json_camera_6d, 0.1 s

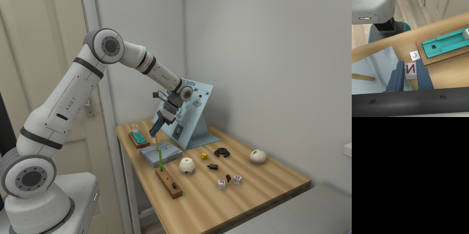R -102 68 892, -59 80 10, -21 -27 94, 19. Camera 430, -5 -94 -33
{"arm": {"position": [-0.102, 0.068, 0.892], "rotation": [-0.779, -0.531, -0.333, -0.214, -0.274, 0.938], "gripper": 0.019}}

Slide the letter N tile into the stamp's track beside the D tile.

{"arm": {"position": [-0.123, 0.081, 0.904], "rotation": [-0.739, -0.500, -0.452, -0.388, -0.233, 0.892], "gripper": 0.000}}
